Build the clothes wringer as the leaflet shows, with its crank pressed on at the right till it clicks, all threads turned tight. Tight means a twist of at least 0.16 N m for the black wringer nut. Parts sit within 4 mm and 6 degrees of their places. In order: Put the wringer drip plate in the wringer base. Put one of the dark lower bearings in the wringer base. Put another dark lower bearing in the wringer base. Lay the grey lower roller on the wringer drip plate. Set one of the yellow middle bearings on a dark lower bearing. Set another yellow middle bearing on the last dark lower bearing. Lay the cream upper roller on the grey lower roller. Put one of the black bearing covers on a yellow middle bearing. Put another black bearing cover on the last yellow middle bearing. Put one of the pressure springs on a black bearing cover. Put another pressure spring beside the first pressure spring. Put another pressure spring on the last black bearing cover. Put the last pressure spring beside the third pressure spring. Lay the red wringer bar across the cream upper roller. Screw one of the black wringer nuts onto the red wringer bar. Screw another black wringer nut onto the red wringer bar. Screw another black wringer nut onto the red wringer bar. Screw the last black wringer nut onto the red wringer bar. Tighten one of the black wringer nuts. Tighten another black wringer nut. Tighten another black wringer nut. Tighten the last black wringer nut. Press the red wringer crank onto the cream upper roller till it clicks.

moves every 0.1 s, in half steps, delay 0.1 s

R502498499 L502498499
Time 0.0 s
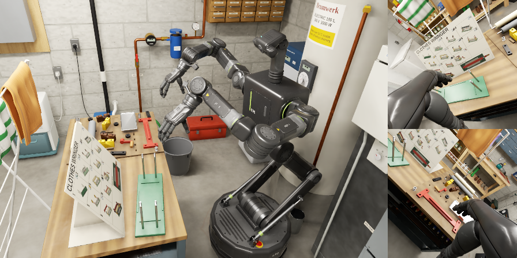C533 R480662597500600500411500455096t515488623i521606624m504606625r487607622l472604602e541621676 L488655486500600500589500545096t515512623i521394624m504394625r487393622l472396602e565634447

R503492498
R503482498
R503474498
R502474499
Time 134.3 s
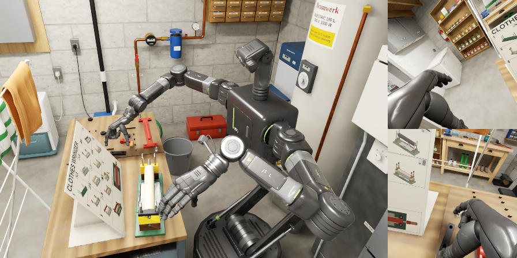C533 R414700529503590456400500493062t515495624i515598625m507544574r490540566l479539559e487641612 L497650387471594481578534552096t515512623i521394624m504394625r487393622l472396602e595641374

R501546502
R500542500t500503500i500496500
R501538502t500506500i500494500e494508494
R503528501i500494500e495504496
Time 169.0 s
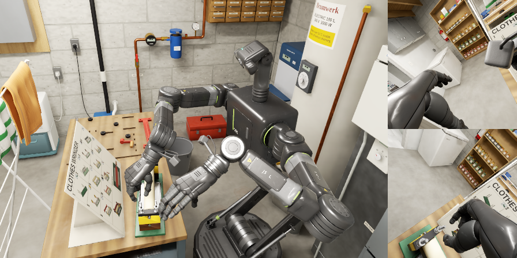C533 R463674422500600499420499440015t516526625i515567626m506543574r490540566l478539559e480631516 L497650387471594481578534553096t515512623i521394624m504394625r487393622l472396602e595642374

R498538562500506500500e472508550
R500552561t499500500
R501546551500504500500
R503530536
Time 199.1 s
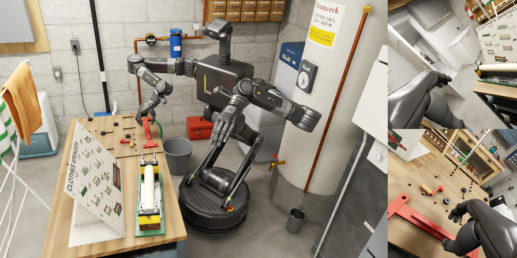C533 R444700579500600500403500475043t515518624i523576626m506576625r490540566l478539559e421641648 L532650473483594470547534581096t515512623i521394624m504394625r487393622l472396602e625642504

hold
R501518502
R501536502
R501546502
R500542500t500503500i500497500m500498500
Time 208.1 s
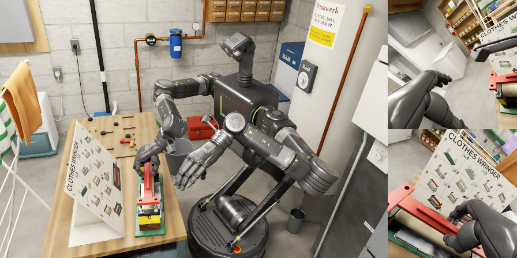C533 R465678453500600498401500486024t515527624i524566626m506566625r490543556l478541551e474631537 L505650415474594477570534563096t515512623i521394624m504394625r487393622l472396602e603642416

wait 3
R501496506
hold
R501496506
R501496506
hold
hold
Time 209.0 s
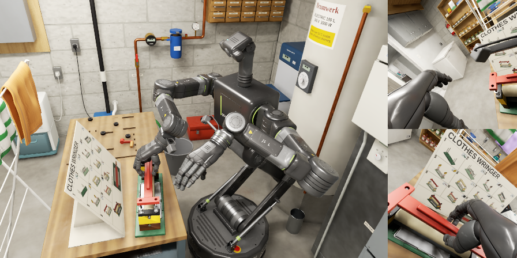C533 R465678453500600498401500486025t515527624i524566626m506566625r490543556l478541551e474631538 L505650415474594477570534563096t515512623i521394624m504394625r487393622l472396602e603642416

R501508506
R501522506
R500526504
R500522504t501518495i499489497m499492497
R501514506t500506498i500496499m500498499
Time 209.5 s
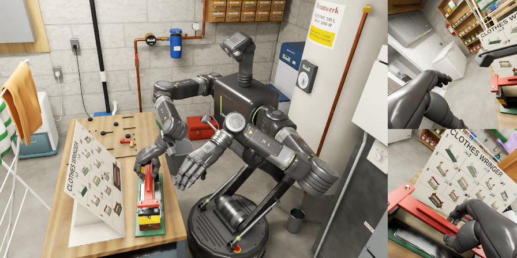C533 R465681453500600498401500486024t515526624i524566626m506566625r490543556l478541551e473633538 L505650415474594477570534563096t515512623i521394624m504394625r487393622l472396602e603642416

R501516506t500499500i500501500m500501500
Rt500499500i499502500m500501500
R502506503t500499500i499502500m500502500
Rt500498500i500502500m500503500
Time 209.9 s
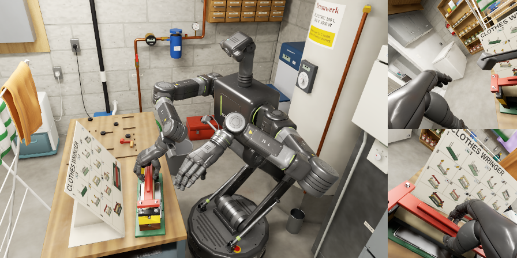C533 R465683453500600498401500486028t515524624i524567626m506567625r490543556l478541551e473634538 L505650415475594477570534563096t515512623i521394624m504394625r487393622l472396602e603642416

Rt500495500i500507500m500506500r500499501l500499501
Rt500493500i500508500m500508501r500499502l501498503
Rm500505500r500498506l501498505
Rt500497500i500503499m500503500r500499504
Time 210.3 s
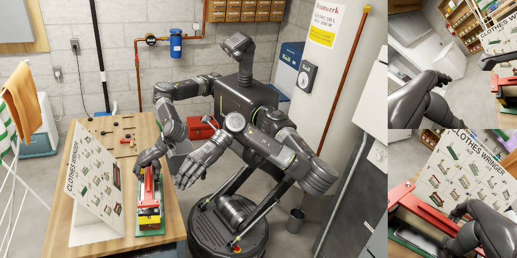C533 R465683453500600498401500486041t515519624i524575626m506575625r490542557l479540553e473634538 L505650415474594477570534563096t515512623i521394624m504394625r487393622l472396602e603642416

Rr500499506
R500498504r500499505l500500502
R500496504
R498494504t500505500i500496500m500496500l500500503
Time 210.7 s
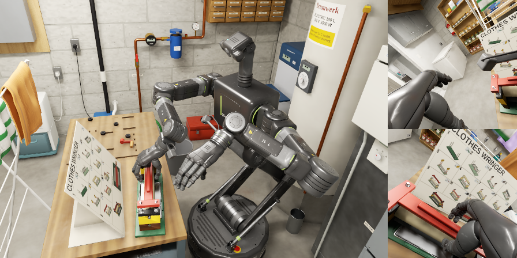C533 R465683453500600498401500486044t515517624i524576625m506576625r490541564l479539556e473634538 L505650415474594477570534563096t515512623i521394624m504394625r487393622l472396602e603642416

R499494503
R500496504t500505500i500496500m500496500
Rt500504500i500496500m500496500
Rt500504500i500496500m500496500
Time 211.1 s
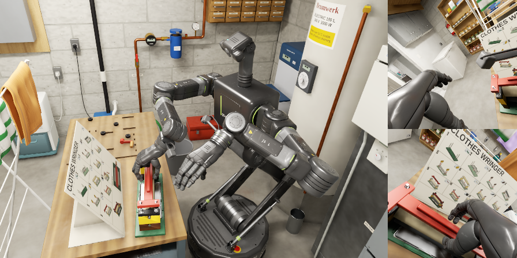C533 R464683453500600498401500486036t515521624i524573625m506572625r490540566l479539559e473634538 L505650415474594477570534563096t515512623i521394624m504394625r487393622l472396602e603642416

Rt500504500i500496500m500496500
Rt500499500i500496500m500496500
Ri500496500m500496500
Ri500496500m500496500
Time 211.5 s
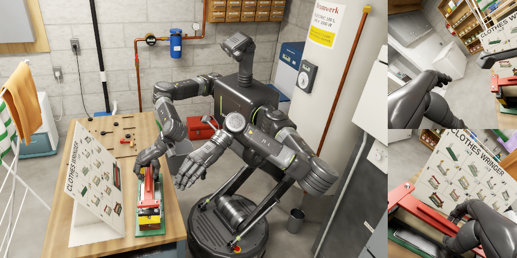C533 R464682453500600498401500486029t515523625i524567625m506567625r490540566l479539559e473634538 L505650415474594477570534563096t515512623i521394624m504394625r487393622l472396602e603642416

Ri500496500m500501500
Rt500505499i500499499m500499499
Rt501515497i499495499m500495498r500500498l500500499
Rt502523494i498491497m499490496r500500497l501500497
